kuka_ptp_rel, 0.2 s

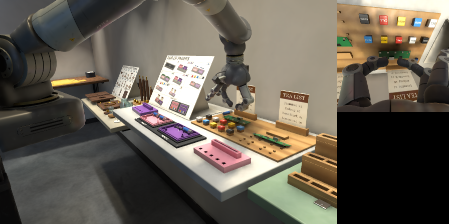R joints 56 62 61 85 -71 67 -84, 693 -180 73, 15 10 -98, 18 97 13, 20, tips 0 -23 157, 30 121 160, 0 20 160, -30 125 157. Torso joints 782. Base. Camera -45 -681 327, 61 74 -29, 76 -65 -7

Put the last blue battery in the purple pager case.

PTP_REL {A1 -2.66, A2 2.16, A3 -0.27, A4 -3.10, A5 -1.78, A6 -0.21, A7 0.86}
GRIP(20.1)
SET_torso({t1 1.2})
